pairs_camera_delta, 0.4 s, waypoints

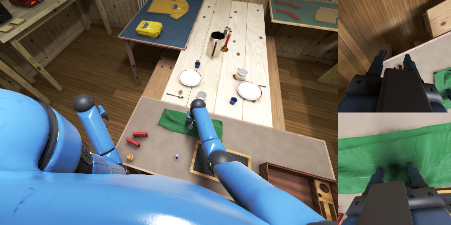R 152 79 944, 0 52 86, 98 18 -11, 61. L -368 48 782, -11 37 92, 79 -53 31, 50. Base. Camera 867, 0 -51 -86

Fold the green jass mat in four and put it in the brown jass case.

R: position x=-3 y=-1 z=+1 rotation rx=+0.0 ry=-3.4 rz=-5.6 | L: position x=+0 y=+0 z=+0 | base forward=+0 left=+0 turn_left=+0.0
